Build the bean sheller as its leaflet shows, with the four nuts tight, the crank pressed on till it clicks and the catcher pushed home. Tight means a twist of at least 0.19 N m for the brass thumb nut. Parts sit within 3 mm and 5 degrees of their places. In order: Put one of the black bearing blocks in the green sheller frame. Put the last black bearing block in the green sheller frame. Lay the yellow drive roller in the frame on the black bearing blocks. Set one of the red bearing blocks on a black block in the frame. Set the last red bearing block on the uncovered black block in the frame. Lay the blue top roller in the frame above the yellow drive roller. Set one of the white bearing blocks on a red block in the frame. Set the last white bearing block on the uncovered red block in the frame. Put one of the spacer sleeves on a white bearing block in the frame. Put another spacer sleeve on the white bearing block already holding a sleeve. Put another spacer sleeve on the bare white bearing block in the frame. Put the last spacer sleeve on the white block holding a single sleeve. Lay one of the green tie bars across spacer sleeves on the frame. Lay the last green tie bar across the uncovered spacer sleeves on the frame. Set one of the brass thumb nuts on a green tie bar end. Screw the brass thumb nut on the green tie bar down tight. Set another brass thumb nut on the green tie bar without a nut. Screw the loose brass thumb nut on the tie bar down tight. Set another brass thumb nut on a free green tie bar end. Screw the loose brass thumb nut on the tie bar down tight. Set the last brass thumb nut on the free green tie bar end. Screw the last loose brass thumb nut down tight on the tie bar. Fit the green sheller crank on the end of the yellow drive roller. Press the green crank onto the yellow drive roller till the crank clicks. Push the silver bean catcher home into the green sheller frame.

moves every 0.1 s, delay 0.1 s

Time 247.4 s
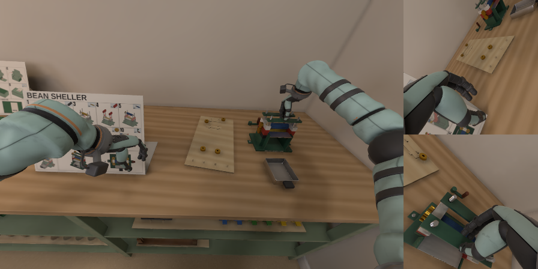C539 R593575379500596473522526594010t510524604i520545605m506548603e605544299 L456576313500600500456500410030t512482605i520439605m505439605e383558261

hold
R499499499t505519494i498492496m499495498
Rt504509498i499502499m499502500
Rt503497500i501513500m500511501
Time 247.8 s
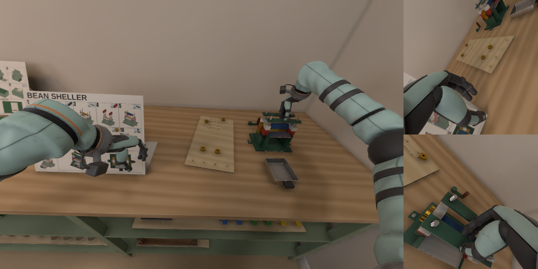C539 R593575379500596473522526594010t510524604i520545605m506548603e605545299 L456576314500600500456500410030t512482605i520439605m505439605e383559261

Rt503493500i501515500m500513501
Rt503491500i500515500m500512501
Rt502491501i499508500m500510502
Rt501495501m500510502
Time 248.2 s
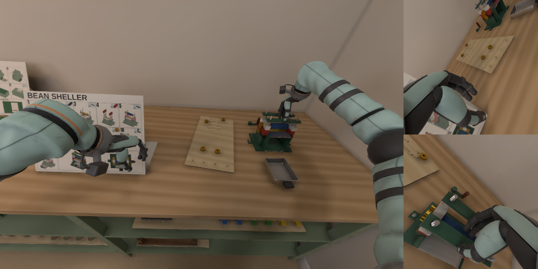C539 R593575379500596473522526594024t512520604i521558605m505555603e605545299 L456576314500600500456500410030t512482605i520439605m505439605e384559261

Rt500499501m501510502
R501493501t500502500i500503501m501510502
R501481501m501511502
R493473498501498501500i500501500
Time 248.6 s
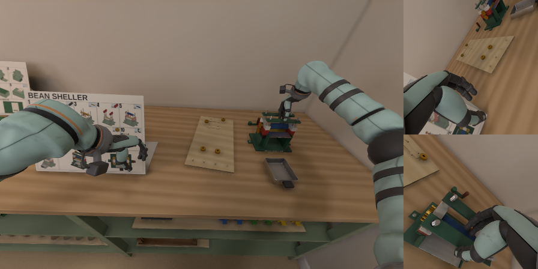C539 R593574380501596474522526594033t513516605i520562605m505560605e605544300 L456576314500600500456500410030t512482605i520439605m505439605e384559261

R480471493502495501500i500499500m500498500
R467477488503492500500m500495499
R457489485504489501500m500495499
R451498484504488501500m500497499
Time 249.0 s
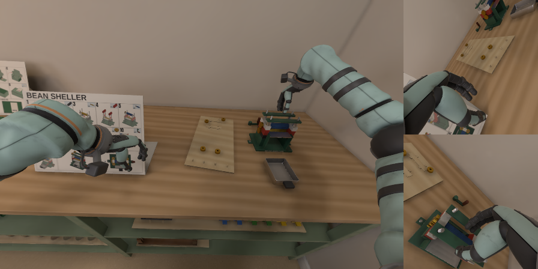C539 R585564377502597476516523596034t513517604i520562606m506565606e604540299 L456576313500600500456500410030t512482605i520439605m505439605e383558261

R449502485504488501500
R449503485504487502500
R449502485504487502500
R450505485504487502500
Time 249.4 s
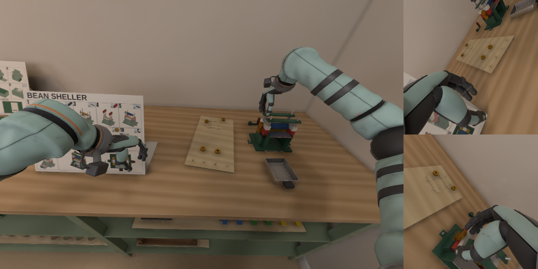C539 R564564371504598483497517599032t513517604i520562606m506562605e605542299 L456576314500600500456500410030t512482605i520439605m505439605e384559261

R451510485505486502500
R453517485505486502500
R457524486504486503500
R462530488504487503500
